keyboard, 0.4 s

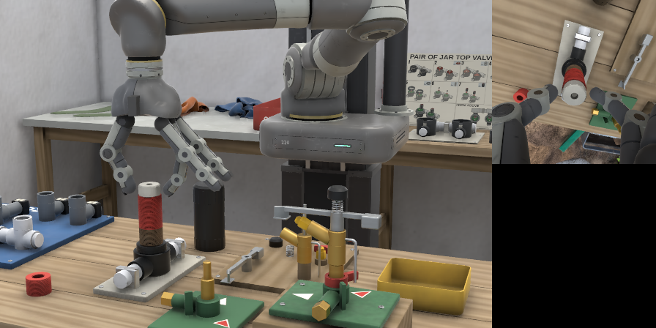R -165 288 1229, 0 100 0, 98 0 -21, 48, tips 0 -36 176, 30 124 158, 0 34 178, -30 122 160. Camera 456, 0 21 98, 100 1 0

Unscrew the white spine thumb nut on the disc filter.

> a1 w1 e2 x14 thumb 0 7 0 middle 0 -8 0
